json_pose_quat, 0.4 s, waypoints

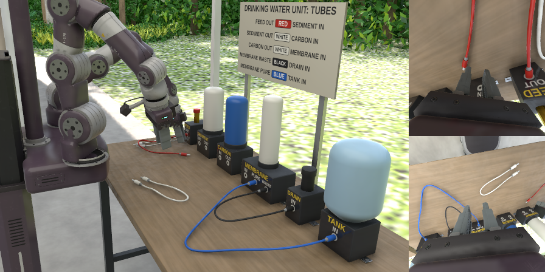R 271 -276 253, 22 20 -96, -4 98 20, 28. L 545 215 68, 22 -16 -96, 60 80 1, 28. Base. Camera -117 -1291 636, 43 84 -32, 89 -45 2
{"right": {"position": [0.271, -0.276, 0.253], "rotation": [0.110, -0.010, 0.989, 0.101], "gripper": 0.028}, "left": {"position": [0.545, 0.215, 0.068], "rotation": [0.131, 0.312, 0.940, -0.039], "gripper": 0.028}, "base": [0.000, 0.000, 0.000]}

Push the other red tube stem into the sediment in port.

{"right": {"position": [0.270, -0.277, 0.253]}, "left": {"position": [0.532, 0.183, 0.043], "rotation": [0.132, 0.357, 0.923, -0.050]}}
